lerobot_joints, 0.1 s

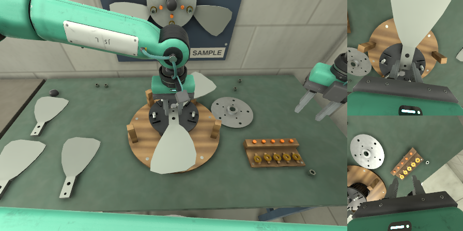R joints 110 74 -93 125 -76 100 85, 434 -353 207, 0 1 -100, -54 -84 0, 40. L joints 112 22 -105 113 -73 76 92, 467 20 155, 0 0 -100, -9 100 0, 30. Torso joints 607. Base. Head 3 50. Camera 131 2 532, 64 3 -77, 5 -100 0
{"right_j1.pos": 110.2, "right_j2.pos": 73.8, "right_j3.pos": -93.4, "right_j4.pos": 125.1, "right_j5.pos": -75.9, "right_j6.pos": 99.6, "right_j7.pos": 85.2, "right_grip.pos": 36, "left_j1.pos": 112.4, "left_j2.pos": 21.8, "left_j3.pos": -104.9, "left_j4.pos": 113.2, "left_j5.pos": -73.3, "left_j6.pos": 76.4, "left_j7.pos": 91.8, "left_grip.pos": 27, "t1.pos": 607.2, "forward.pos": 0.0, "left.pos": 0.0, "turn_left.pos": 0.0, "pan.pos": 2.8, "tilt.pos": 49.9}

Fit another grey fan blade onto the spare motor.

{"right_j1.pos": 110.2, "right_j2.pos": 73.8, "right_j3.pos": -93.4, "right_j4.pos": 125.1, "right_j5.pos": -75.9, "right_j6.pos": 99.6, "right_j7.pos": 85.2, "right_grip.pos": 36, "left_j1.pos": 110.9, "left_j2.pos": 21.3, "left_j3.pos": -105.9, "left_j4.pos": 113.0, "left_j5.pos": -75.0, "left_j6.pos": 75.4, "left_j7.pos": 91.7, "left_grip.pos": 0, "t1.pos": 607.2, "forward.pos": 0.0, "left.pos": 0.0, "turn_left.pos": 0.0, "pan.pos": 2.6, "tilt.pos": 49.9}
